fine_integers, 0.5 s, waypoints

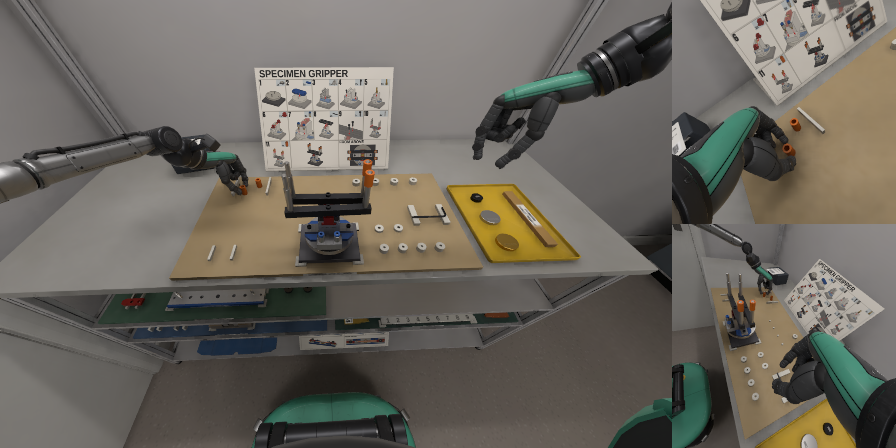R 476 -289 249, -24 24 -94, 71 71 0, 11, tips 15 29 124, 15 65 126, 7 44 74, -10 40 66, -21 40 59. L 677 240 39, -7 -25 -97, -96 27 0, 12, tips 15 -27 124, 15 -65 125, 6 -44 74, -10 -40 66, -21 -39 60. Base. Head -3 40. Camera 147 -4 455, 67 -4 -75, -5 -100 1
47556,-28852,24864,-10770,-25989,-1920,1082,1482,2858,12433,1485,6504,12593,650,4376,7383,-1016,3996,6592,-2126,3957,5923,67717,24037,3866,17692,-23266,2286,1183,1472,-2745,12414,1515,-6505,12541,635,-4352,7442,-987,-4042,6594,-2131,-3918,5974,0,0,0,-517,6956

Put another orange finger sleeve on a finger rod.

47557,-28851,24864,-10771,-25989,-1920,1099,1506,2919,12434,1466,6472,12584,639,4391,7351,-1027,4024,6541,-2167,3958,5853,67715,24008,3881,17691,-23271,2287,124,1481,-3459,12418,1630,-5639,12558,623,-4335,7463,-988,-4041,6599,-2105,-3922,5984,-5,-3,0,-517,6949
